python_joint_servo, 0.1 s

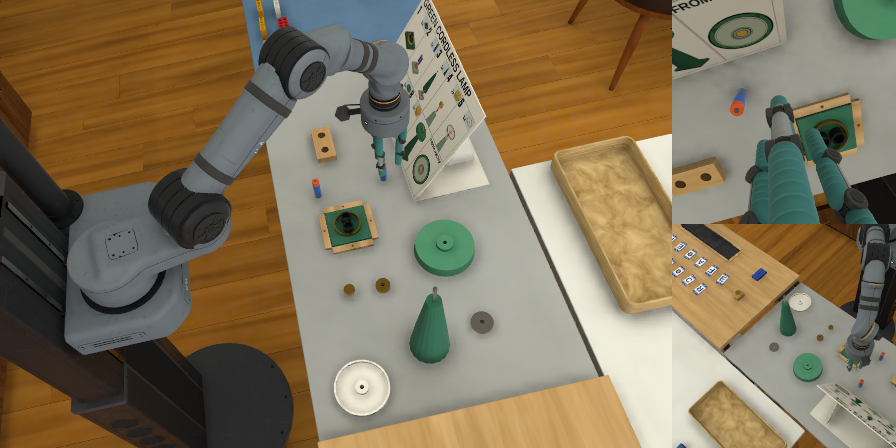R joints -11 -20 55 79 -14 55 -10, 593 260 147, -1 -1 -100, 45 -89 0, 40. Torso joints 863. Camera 420 -563 1244, 2 53 -85, 98 -19 -10
arm.servo_j([-0.194, -0.350, 0.953, 1.381, -0.252, 0.958, -0.177])
arm.gripper.move(0.040)
torso.move(0.863)

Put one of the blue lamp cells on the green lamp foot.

arm.servo_j([-0.259, -0.332, 1.060, 1.239, -0.257, 0.986, -0.184])
